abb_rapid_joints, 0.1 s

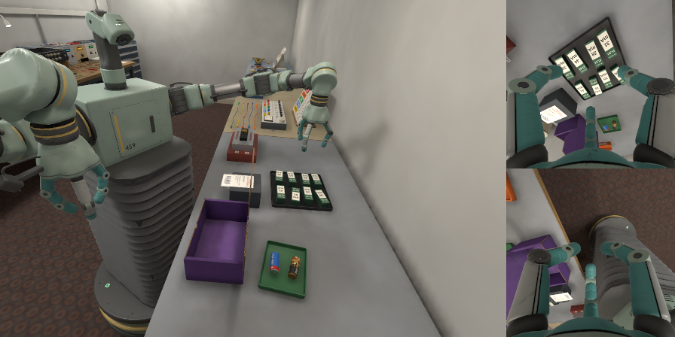R joints 120 62 -86 125 -110 134 33, 341 -291 238, 0 1 -100, -97 26 0, 36, tips 0 -26 146, 22 13 147, -22 13 146. L joints 106 47 -90 68 -133 133 4, 564 389 197, 0 0 -100, 86 51 0, 92, tips 0 53 147, 47 -27 147, -48 -27 147. Torso joints 257. Base. Camera 797 -433 576, -42 74 -53, 84 53 7
T_ROB_R: MoveAbsJ [120.4,61.9,-86.3,124.5,-109.8,133.9,32.9], vmax, fine, tool0;
T_ROB_R: g_MoveTo 35.9;
T_ROB_R: Set_thumb [0.0,-26.2,146.4];
T_ROB_R: Set_index [22.3,13.1,146.7];
T_ROB_R: Set_middle [-22.2,13.1,146.5];
T_ROB_L: MoveAbsJ [106.2,47.0,-89.6,68.4,-133.3,133.1,3.6], vmax, fine, tool0;
T_ROB_L: g_MoveTo 91.6;
T_ROB_L: Set_thumb [0.0,52.7,146.7];
T_ROB_L: Set_index [46.7,-27.1,146.6];
T_ROB_L: Set_middle [-47.5,-27.2,146.7];
Set_torso [257.4];
Set_base [0.0,0.0,0.0];

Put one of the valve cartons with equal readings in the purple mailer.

T_ROB_R: g_MoveTo 36.3;
T_ROB_R: Set_thumb [0.0,-26.2,146.2];
T_ROB_R: Set_index [22.6,13.5,146.6];
T_ROB_R: Set_middle [-22.6,13.2,146.6];
T_ROB_L: MoveAbsJ [101.9,51.4,-86.4,79.3,-132.6,130.8,10.2], vmax, fine, tool0;
T_ROB_L: g_MoveTo 72.4;
T_ROB_L: Set_thumb [0.0,44.2,146.6];
T_ROB_L: Set_index [36.7,-21.1,146.6];
T_ROB_L: Set_middle [-37.5,-21.2,146.7];
Set_base [0.0,-0.3,0.0];
